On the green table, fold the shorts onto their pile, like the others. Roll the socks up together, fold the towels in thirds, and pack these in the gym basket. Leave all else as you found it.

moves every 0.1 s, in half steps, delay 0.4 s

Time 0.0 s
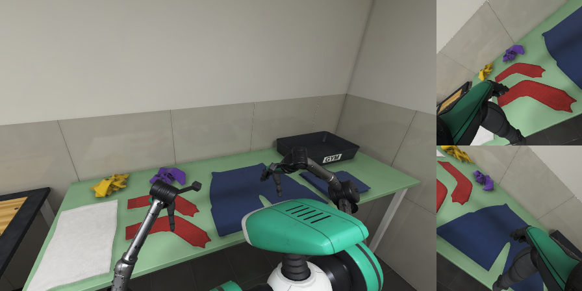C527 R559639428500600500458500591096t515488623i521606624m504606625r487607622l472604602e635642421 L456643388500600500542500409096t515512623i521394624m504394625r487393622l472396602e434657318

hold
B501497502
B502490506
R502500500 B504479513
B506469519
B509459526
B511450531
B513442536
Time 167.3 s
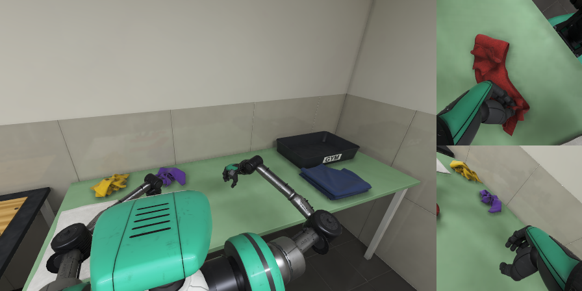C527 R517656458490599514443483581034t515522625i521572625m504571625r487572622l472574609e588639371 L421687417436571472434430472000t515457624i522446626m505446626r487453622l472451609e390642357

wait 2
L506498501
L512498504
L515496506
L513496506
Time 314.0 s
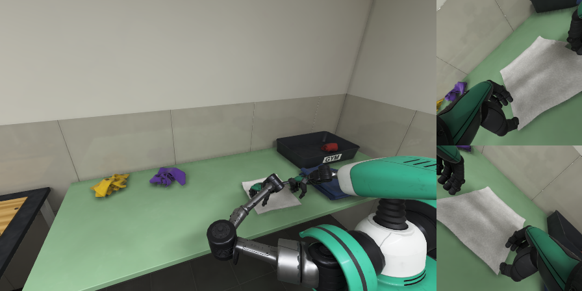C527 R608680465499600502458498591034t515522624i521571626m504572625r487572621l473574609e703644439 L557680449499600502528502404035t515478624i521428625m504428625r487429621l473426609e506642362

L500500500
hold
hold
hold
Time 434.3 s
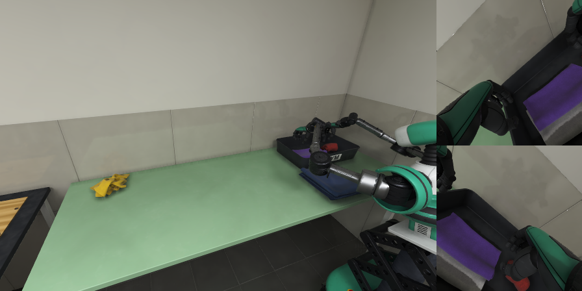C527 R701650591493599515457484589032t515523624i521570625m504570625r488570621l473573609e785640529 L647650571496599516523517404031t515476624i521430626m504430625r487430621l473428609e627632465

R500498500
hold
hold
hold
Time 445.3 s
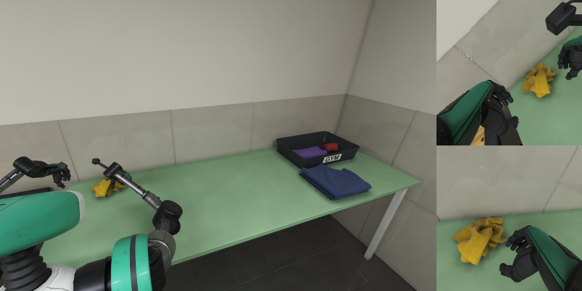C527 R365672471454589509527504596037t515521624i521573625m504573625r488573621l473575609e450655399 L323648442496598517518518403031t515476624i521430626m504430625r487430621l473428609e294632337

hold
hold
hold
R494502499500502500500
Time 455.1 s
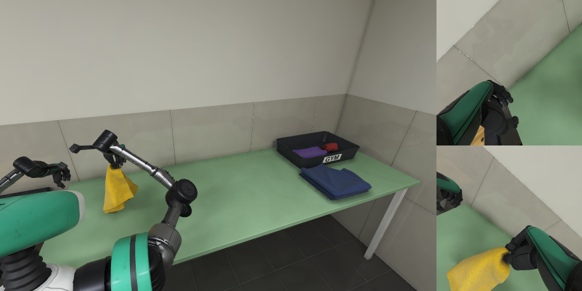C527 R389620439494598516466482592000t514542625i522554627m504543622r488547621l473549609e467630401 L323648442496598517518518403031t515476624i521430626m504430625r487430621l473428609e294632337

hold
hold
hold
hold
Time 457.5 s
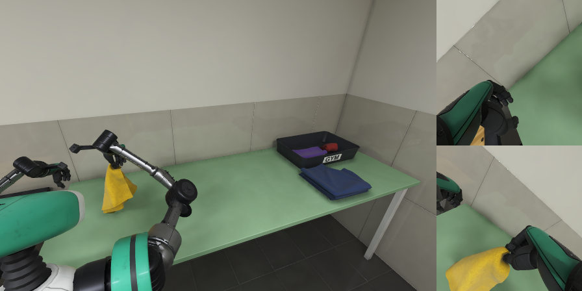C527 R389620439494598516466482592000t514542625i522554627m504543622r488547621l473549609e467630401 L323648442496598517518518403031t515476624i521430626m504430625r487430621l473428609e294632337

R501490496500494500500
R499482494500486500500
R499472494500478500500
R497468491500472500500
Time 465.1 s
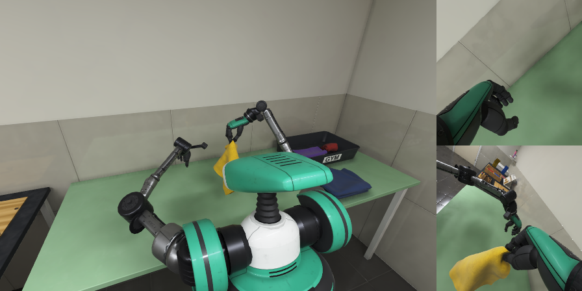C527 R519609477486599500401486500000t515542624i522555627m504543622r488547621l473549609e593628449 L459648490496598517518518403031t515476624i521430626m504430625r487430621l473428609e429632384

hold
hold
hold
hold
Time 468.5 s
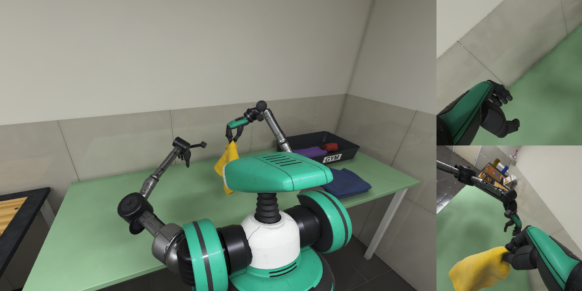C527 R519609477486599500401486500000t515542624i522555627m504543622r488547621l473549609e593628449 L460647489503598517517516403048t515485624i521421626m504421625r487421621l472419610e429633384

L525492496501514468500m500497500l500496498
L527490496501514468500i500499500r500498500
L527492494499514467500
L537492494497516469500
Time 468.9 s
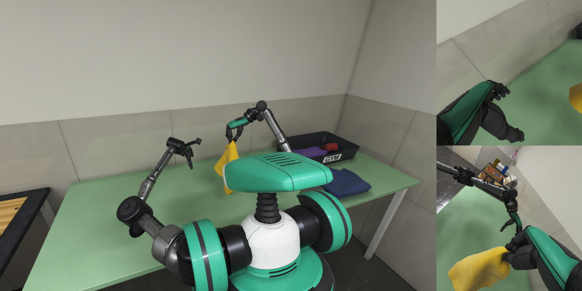C527 R519609477486599500401486500000t515542624i522555627m504543622r488547621l473549609e593628449 L466645489525595516511514402089t515505624i521401626m504402625r487403622l472403606e429635383

L548494491494518471500
L554494488494518471500
L556494488492518470500e511514510
L554496488492518470500
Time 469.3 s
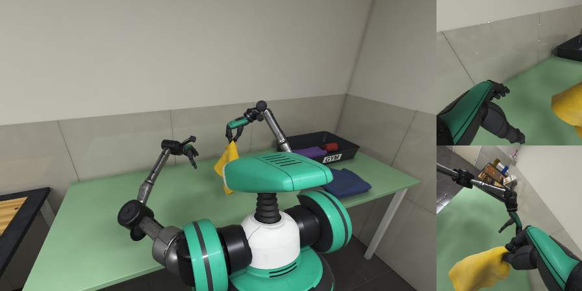C527 R519609477486599500401486500000t515543624i522555627m504543622r488547621l473549609e593628449 L472643488547587512504512401092t515507624i521400626m504400625r487400622l473401605e429639383

L552496490494516473500
L540498492495512479500
L525498494496508485500
L511498496
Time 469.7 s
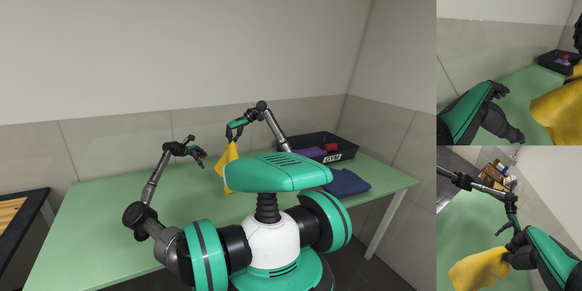C527 R519609477486599500401486500000t515542624i522555627m504543622r488547621l473549609e593628449 L484641485565576501493507401092t515507624i521400626m504400625r487400622l473401605e431643385

hold
hold
L500500500
hold
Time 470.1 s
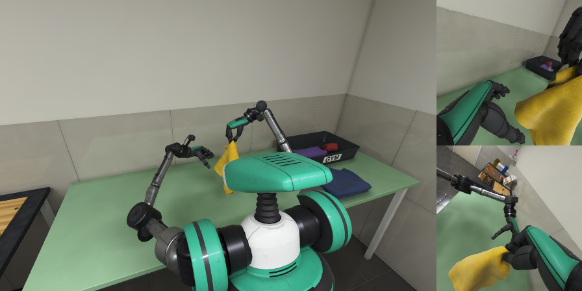C527 R519609477486599500401486500000t515542624i522555627m504543622r488547621l473549609e593628449 L491641483574567494486506401092t515507624i521400626m504400625r487400622l473401605e434646387

hold
hold
L502500498
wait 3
L506502499
L512506498
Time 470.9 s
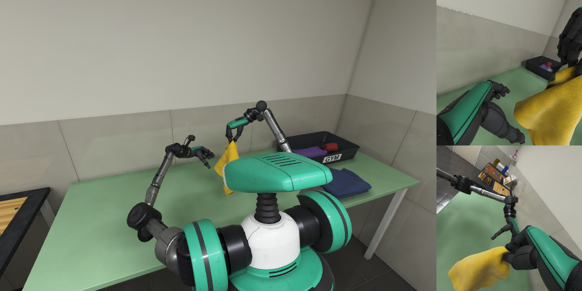C527 R519609477486599500401486500000t515542624i522555627m504543622r488547621l473549609e593628449 L491641483574567494486506401092t515507624i521400626m504400625r487400622l473401605e434646387

L523512497
L529516498
L533516497
L531516497
L531518497
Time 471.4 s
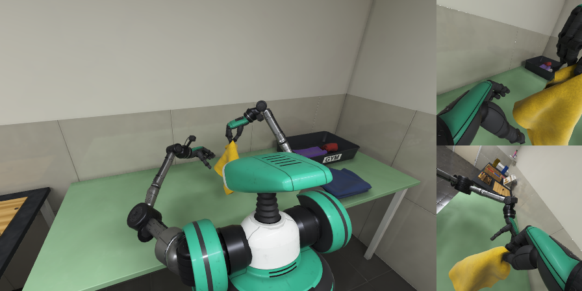C527 R519609477486599500401486500000t515542624i522555627m504543622r488547621l473549609e593628449 L493641483574567494486506401092t515507624i521400626m504400625r487400622l473401605e434647387

L529518496
L523512497
L514506498
hold
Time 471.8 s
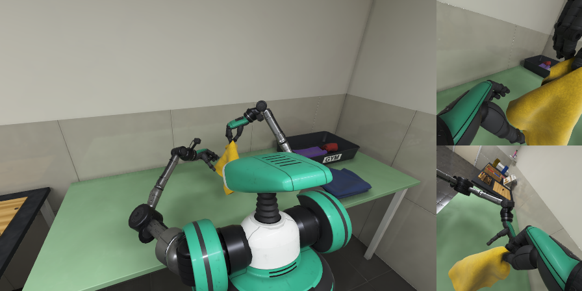C527 R519609477486599500401486500000t515542624i522555627m504543622r488547621l473549609e593628449 L498645483574567494486506401092t515507624i521400626m504400625r487400622l473401605e435649388

hold
hold
Lt500495500i500504500m500505500r500505500l500505502
hold
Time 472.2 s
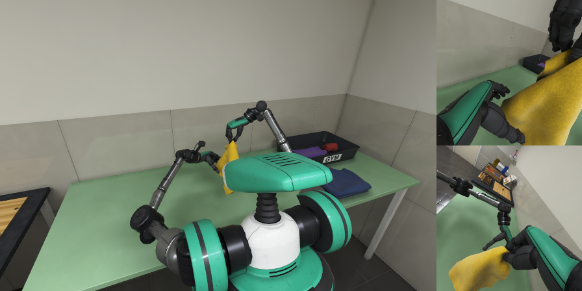C527 R519609477486599500401486500000t515542624i522555627m504543622r488547621l473549609e593628449 L503647482574567494486506401092t515507624i521400626m504400625r487400622l473401605e436650388

Lt500495500i500503499m500505500r500505500l499505502
Lt500495500i500503500m500505500r500505500l499506501
Lt500495500i500504500m500505500r500505500l499505501
Lt500495500i500505500m500505500r500505500l500502500
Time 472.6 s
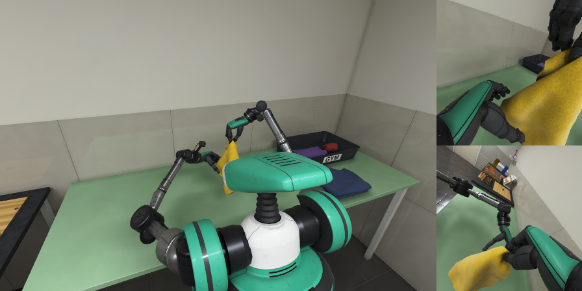C527 R519609477486599500401486500000t515542624i522555627m504543622r488547621l473549609e593628449 L503648482574567494486506401086t515504625i521403626m504403625r487403622l473406607e436651388

Lt500496500m500505500r500505500l499498499
Lt500495500i500504500m500505500r500505500l499497498
Lt500496500i500504500m500505500r500505500l499496498
Lt500496500i500505500m500505500r500505500l499493498
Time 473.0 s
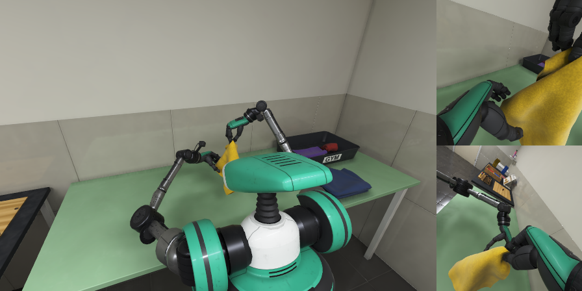C527 R519609477486599500401486500000t515542624i522555627m504543622r488547621l473549609e593628449 L503648482574567494486506401075t515498624i521407626m504409625r487409622l473417611e436651388

Lt500496500i500504500m500505500r500505500l499492498
Lt500496500i500505500m500505500r500505500
Lt500496500i500505500m500505500r500505500
Lt500496500i500505500m500505500r500505500
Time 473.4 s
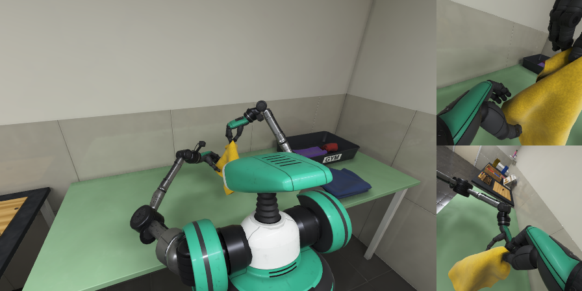C527 R519609477486599500401486500000t515542624i522555627m504543622r488547621l473549609e593628449 L503648482574567494486506401063t515492624i521413626m504416625r487415622l473417611e436651388

Lt500496500i500505500m500505500r500505500
Lt500496500i500505500m500505500r500505500
Lt500496500i500505500m500505500r500505500
Lt500496500i500505500m500505500r500505500
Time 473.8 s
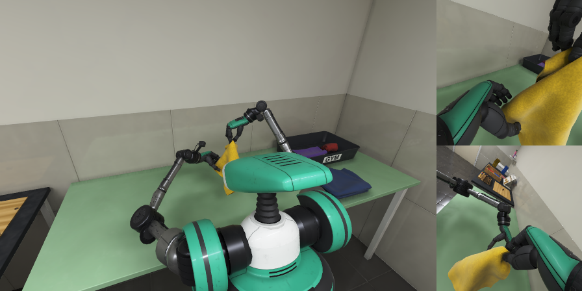C527 R519609477486599500401486500000t515542624i522555627m504543622r488547621l473549609e593628449 L503648482574567494486506401052t515488624i521419626m504422625r488422622l472410609e436651388

Lt500496500i500505500m500505500r500505500
Lt500496500i500506500m500505500r500505500
Lt500496500i500506500m500505500r500505500
Lt500496500i500506500m500505500r500505500
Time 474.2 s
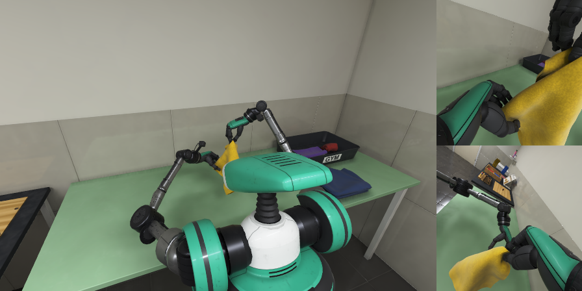C527 R519609477486599500401486500000t515542624i522555627m504543622r488547621l473549609e593628449 L503648482574567494486506401041t515483624i521425626m504428625r488428622l472410609e436651388

Lt500496500i500506500m500505500r500505500
Lt500495500i500506500m500505500r500505500
Lt500495500i500506500m500505500r500505500
Lt499495500i500506500m500505500r500505500
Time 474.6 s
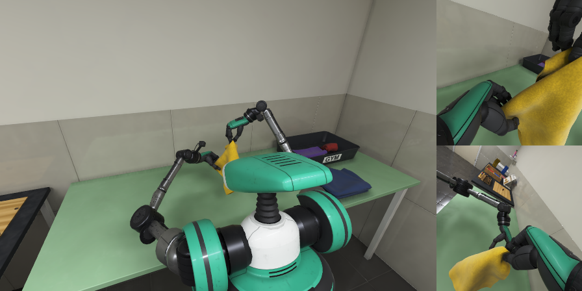C527 R519609477486599500401486500000t515542624i522555627m504543622r488547621l473549609e593628449 L503648482574567494486506401030t515478625i521433626m504435625r488435622l472410609e436651388

Lt499495500i500506500m500506500r500505500
Lt500495500i500506500m500506500r500506500
Lt500495500i500507500m500506500r500506500
Lt500495500i500507499m500506500r500506500
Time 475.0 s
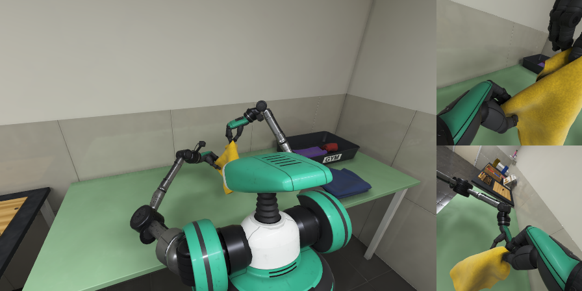C527 R519609477486599500401486500000t515542624i522555627m504543622r488547621l473549609e593628449 L503648482574567494486506401017t516472625i521440626m504441626r488441622l472410609e436651388

Lt500494499i500507498m500506499r500506500
Lt500492499
Lt501489497i499506498m500504498
Lt502476491i498513495m500507496
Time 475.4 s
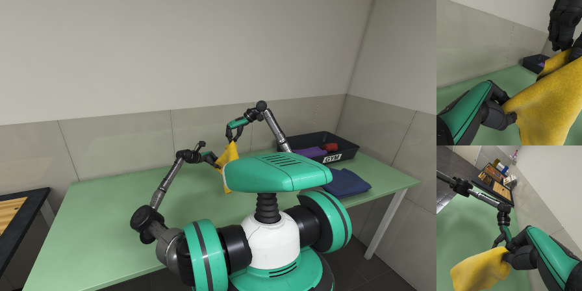C527 R519609477486599500401486500000t515542624i522555627m504543622r488547621l473549609e593628449 L503648482574567494486506401005t515468625i521447626m504448626r488448622l472410609e436651388

Lt504464483i498521491m501511494l500501500
Lt505461480i498522489m501512493
Ll500502500
Li498520490l500502501
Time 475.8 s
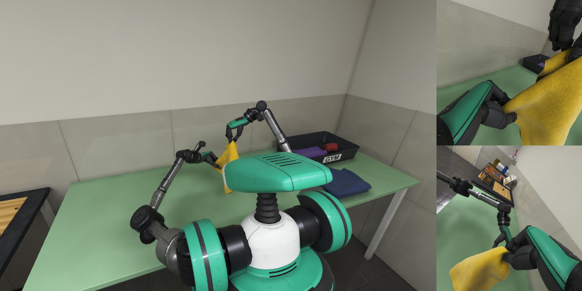C527 R519609477486599500401486500000t515542624i522555627m504543622r488547621l473549609e593628449 L503648482574567494486506401003t515467625i521449626m504450626r488453622l472410609e436651388

Ll500503501
Lt504462481l500502500
Ll501500500
Ll500499500
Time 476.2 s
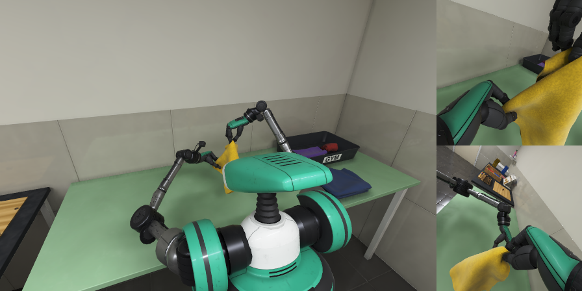C527 R519609477486599500401486500000t515542624i522555627m504543622r488547621l473549609e593628449 L503648482574567494486506401001t516466625i522450625m509450626r488453622l472412609e436651388

hold
Ll500499500
Ll500499500
hold
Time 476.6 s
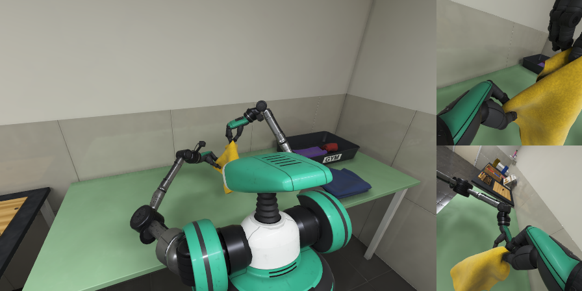C527 R519609477486599500401486500000t515542624i522555627m504543622r488547621l473549609e593628449 L503648482574567494486506401001t516466625i522450625m508450626r488453622l472413610e436651388

Ll500499500
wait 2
R502498500 L494492501501500504500
R504496503500502500500 L487482506503500509500
R506494503500504500500 L478470513504498513500
R505492505500506500500 L471462516506498515500
R505492505500506500500 L467456517507498517500
R507492507500506500500 L467454517507498519500
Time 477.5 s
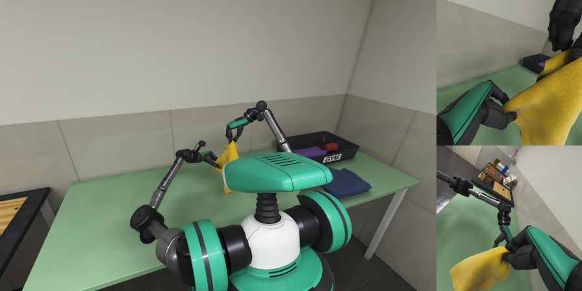C527 R519609477486599500401486500000t515542624i522555627m504543622r488547621l473549609e593628449 L502647483573568494486506401001t516466625i522450625m508450626r488453622l472412610e436650388

R507494507500504500500 L471452516507498519500
R507494505500504500500 L473450516507498517500
R507494505500506500500 L476448514507498517500
R507492505500506500500 L477446515507496517500e510450512
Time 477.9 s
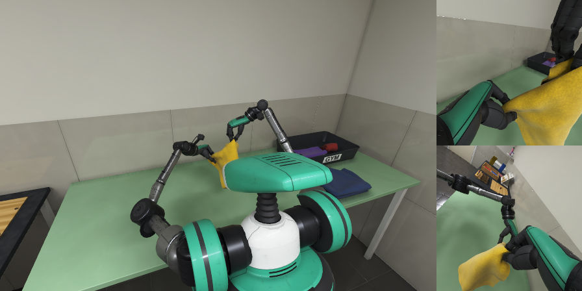C527 R520608478486599500401486504000t515543624i522555627m504543622r488547621l473549609e593627449 L496640486566576498487509401001t516466625i522450625m508450626r488453622l472412610e436644390

R507492505500506500500 L482444513507496517500e511448510
R505492505500506500500 L484444512507498517500t504462481
R505494505 L488444510507498517500
R507492507502504500500 L490442511507498517500
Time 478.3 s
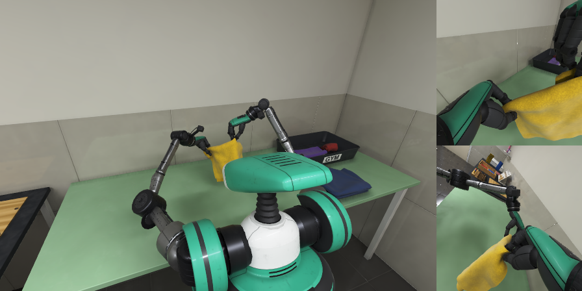C527 R522607480486599501401486508000t514543624i522555627m504543622r488547621l473549609e594627449 L490630490555583502487512402001t516466625i522450625m508450626r488453622l472412610e438636393

R507492507502506500500 L496440510507498517500
R507492505500506500500 L499440508507498517500
R507494505500506500500 L501440506507498517500
R507494505500506500500 L501444506507498517500
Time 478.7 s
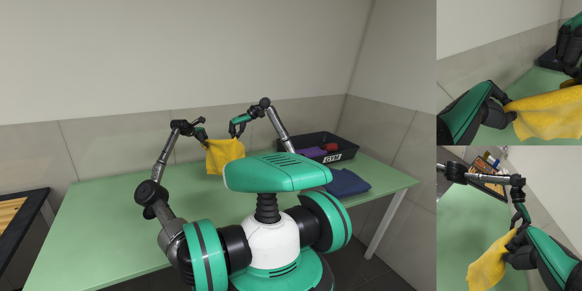C527 R523606481486599501402486511000t514543624i522555627m504543622r488547621l473549609e594626449 L487619493545589508487515402001t516466625i522450626m509450626r488453622l472412610e441626396

R505494505 L501456506506500513500
R502496502500502500500 L501470504505500509500
R500498500 L500486502
hold
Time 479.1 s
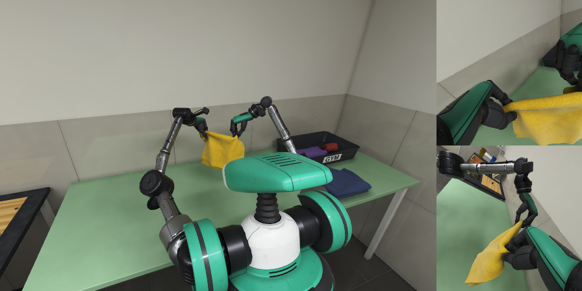C527 R524604483486599502402486515000t514543624i522555627m504543622r488547621l473549609e595625449 L486607495534593513486518403001t516466625i522450626m509450626r488453622l472412610e446616398

hold
hold
hold
hold
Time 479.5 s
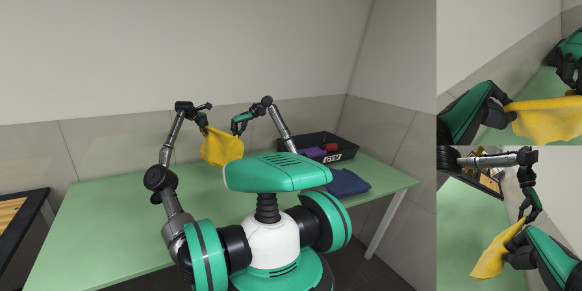C527 R525604483486599502402486517000t514543624i522555627m504543622r488547621l473549609e596624449 L486602496529595515485520403001t516466625i522450626m509450626r488453622l472412610e450611399

hold
hold
hold
hold
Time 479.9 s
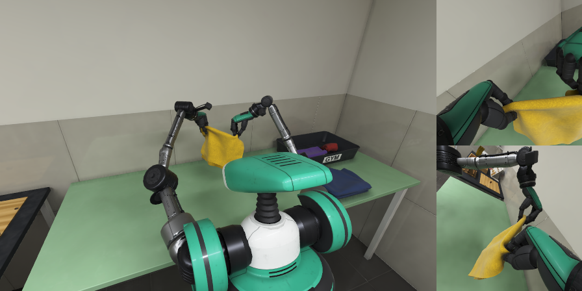C527 R525604483486599502402486517000t514543624i522555627m504543622r488547621l473549609e596624449 L486602496529595515485520403001t516466625i522450626m509450626r488453622l472412610e450611399

hold
hold
hold
hold
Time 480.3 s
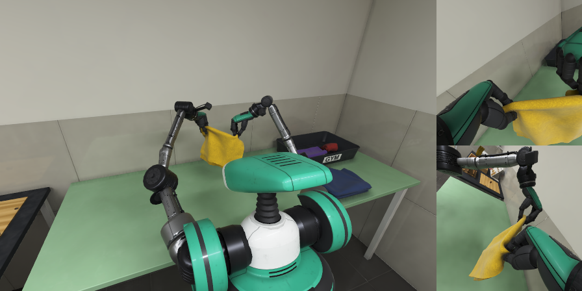C527 R525604483486599502402486517000t514543624i522555627m504543622r488547621l473549609e596624449 L486602496529595515485520403001t516466625i522450626m509450626r488453622l472412610e450611399

hold
hold
hold
hold
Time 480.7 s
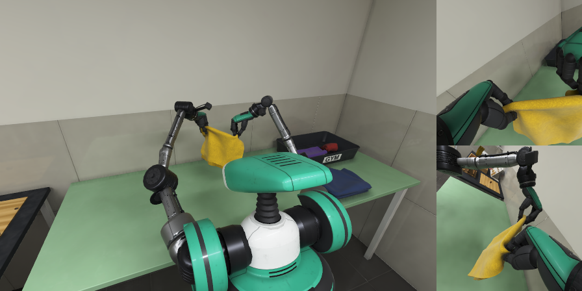C527 R525604483486599502402486517000t514543624i522555627m504543622r488547621l473549609e596624449 L486602496529595515485520403001t516466625i522450626m509450626r488453622l472412610e450611399

hold
hold
hold
hold
hold
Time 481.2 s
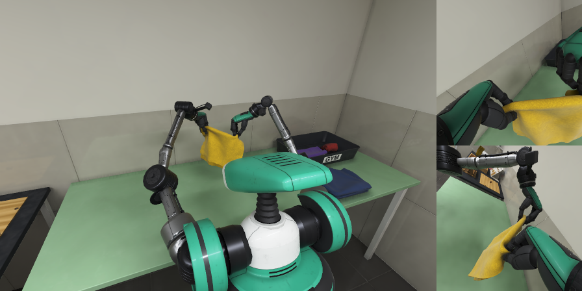C527 R525604483486599502402486517000t514543624i522555627m504543622r488547621l473549609e596624449 L486602496529595515485520403001t516466625i522450626m509450626r488453622l472412610e450611399

hold
hold
hold
hold
hold
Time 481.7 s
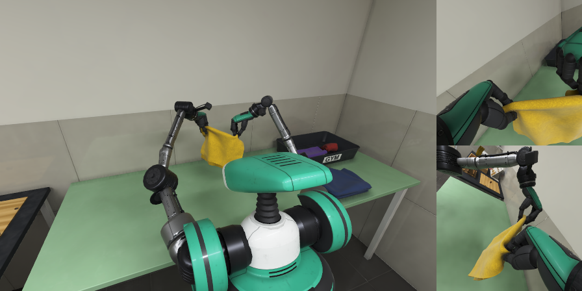C527 R525604483486599502402486517000t514543624i522555627m504543622r488547621l473549609e596624449 L486602496529595515485520403001t516466625i522450626m509450626r488453622l472412610e450611399

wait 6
R495500509500504500500 L493504503500498502500
R488504522500508502500 L485510508502496502500
R480508535501514504500 L474518512502492500500
R477510545503518507500 L467522517504490501500
R472512550503520507500 L465524519504490501500
R472512550503520507500 L467524519504490501500
R472512550503520507500 L467526519504488501500
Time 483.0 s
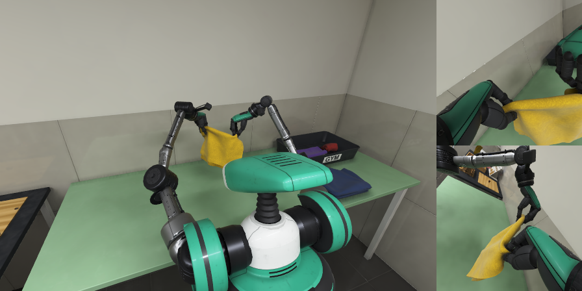C527 R524604485486599503403485519000t514543624i522555627m504543622r488547621l473549609e595624449 L485603496528595516486520403001t516466625i522450626m509450626r488453622l472412610e450611399

R472512550503522507500 L469526519504488503500e489508494
R472514550503522507500t506536480 L471528520504488503500
R472516548505522507500 L471526518506488503500
R472518548505522507500 L473530518506488503500
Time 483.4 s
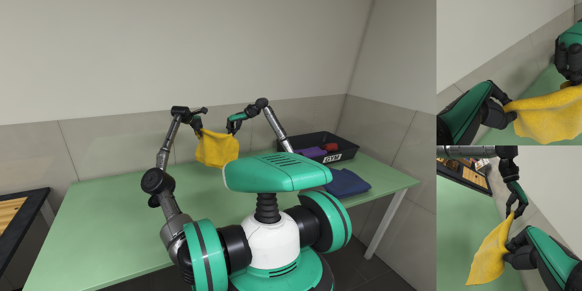C527 R518606495482598506407481531000t514543624i522555627m504543622r488547621l473549609e592624449 L478608500527594520493522403001t516466625i522450626m509450626r488453622l472412610e447615398

R470518548505522507500 L475528520504488503500
R470520548505522507500 L477530521504488503500
R475524547505522507500 L479530521506488503500
R475528545503522505500 L479534521506488503500
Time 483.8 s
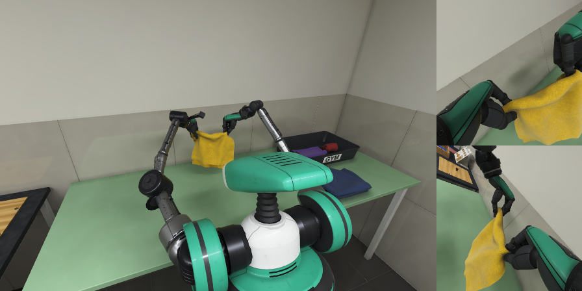C527 R513609506479597510413477544000t514543624i522555627m504543622r488547621l473549609e588624449 L471614504523594524501525403001t516466625i522450626m509449626r488453622l472412610e445617397

R477530545503520505500 L479538521504488503500
R477532543505520505500 L481544521503488505500
R479534543505520505500 L482544522505490505500
R479536541504520503500 L484544522505490505500
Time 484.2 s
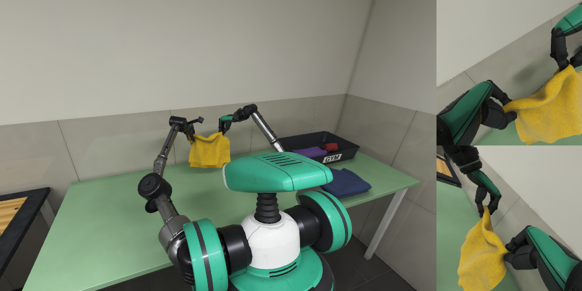C527 R507614516477596516422472556000t514543624i523555627m504543622r488547621l473549609e584625449 L466620509519594529508528404001t515466625i522450626m509449627r488453622l472412610e444620397

R480536537504518503500 L484542522506490503500
R484526528504514503500 L489534517504492503500
R489516519504508503500 L495520509
hold
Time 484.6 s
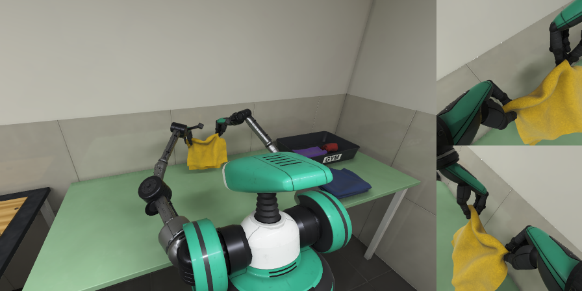C527 R503620525477595522432468566000t514544624i523555627m504543622r488547621l473549609e580627449 L462629514515593533515531406001t515466625i522450626m509449627r488453622l472412610e444624398

R500500500
hold
hold
L500500500
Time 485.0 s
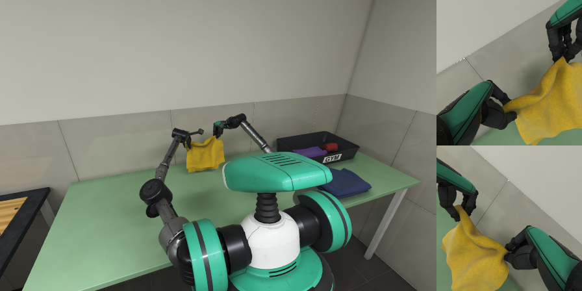C527 R499626532478594526439466572000t513544624i523555627m504544622r488547621l473549609e576628448 L459636517511593536519533408001t515466625i522450626m509449627r488453622l472412610e444627398

hold
hold
hold
hold
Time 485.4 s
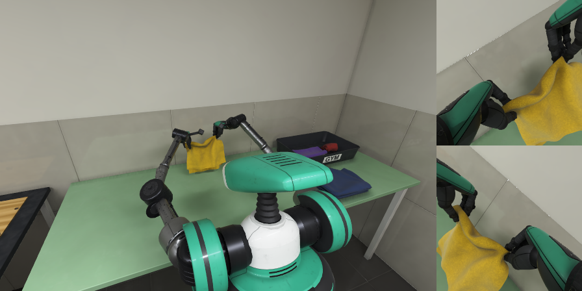C527 R499626532478594526439466572000t513544624i523555627m504544622r488547621l473549609e576628448 L460636517511593536519534408001t515465625i522450626m509449627r488453622l472412610e444627398

hold
hold
hold
hold
